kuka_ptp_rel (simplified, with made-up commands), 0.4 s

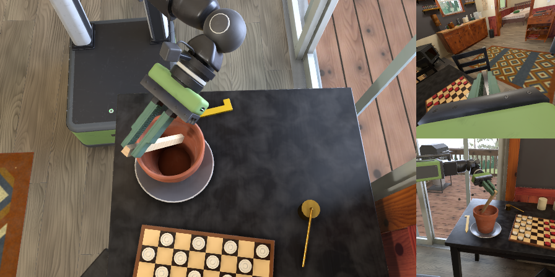R joints -38 62 -67 -86 88, 667 180 288, 61 -68 -40, -74 -67 0, 14. Torso joints 650. Camera 896 286 896, -36 4 -93, 10 100 1

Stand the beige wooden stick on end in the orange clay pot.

PTP_REL {A1 0.09, A2 -0.1, A3 0.35, A4 0.18, A5 0.13}
GRIP(0.6)
SET_torso({t1 -40.0})
